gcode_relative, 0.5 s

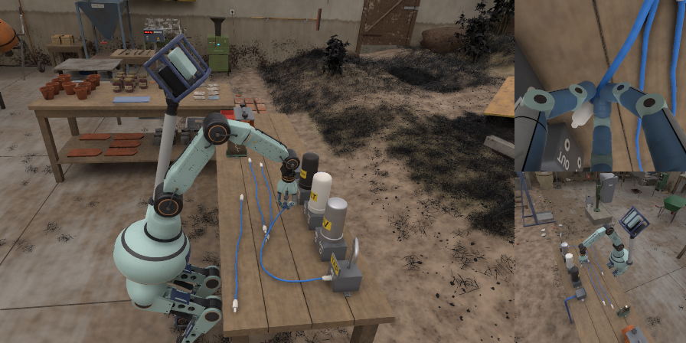R 491 50 82, 2 7 -100, -72 69 3, 2, tips 0 -14 147, 7 4 147, -3 4 147. Base. Camera 162 -1235 1015, 13 86 -50, 99 -12 4

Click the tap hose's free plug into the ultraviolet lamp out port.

G91 G1 X-12.9 Y-118.1 Z-2.5 A-0.2 B-1.0 C-15.8 S23.9
M100 (thumb) 0.0 0.0 -0.8
M100 (index) 0.0 0.1 -0.9
M100 (middle) 0.0 0.2 -0.8
